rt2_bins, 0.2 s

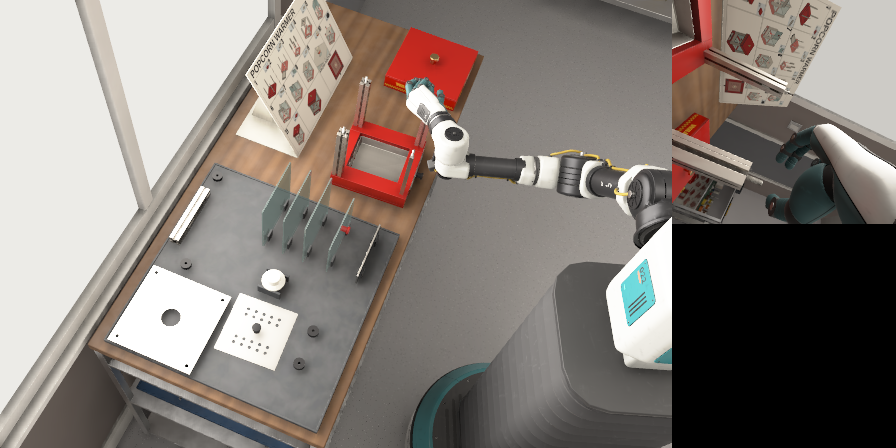R 380 -663 259, -32 -92 -24, 93 -35 8, 39, tips 15 20 124, 24 74 126, 6 74 125, -10 40 66, -21 39 60. Base. Camera 666 554 1583, -4 -52 -86, -100 -5 8

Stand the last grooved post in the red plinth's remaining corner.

0 135 118 146 163 109 116 152 128 128 128 128 128 128 128 128 128 128 128 128 128 128 128 128 128 128
